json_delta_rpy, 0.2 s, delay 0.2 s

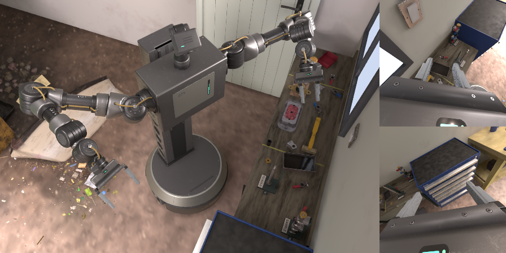R 352 -467 409, 83 20 -52, 20 -98 -6, 110. L 445 380 408, 68 -34 -64, -54 -83 -14, 50. Base. Camera 891 -504 1560, -46 29 -84, 57 82 -4

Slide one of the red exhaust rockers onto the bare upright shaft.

{"left": {"position": {"x": -9.7, "y": 38.5, "z": -21.2}, "rotation": {"roll": 0.1, "pitch": 1.6, "yaw": 8.3}}}
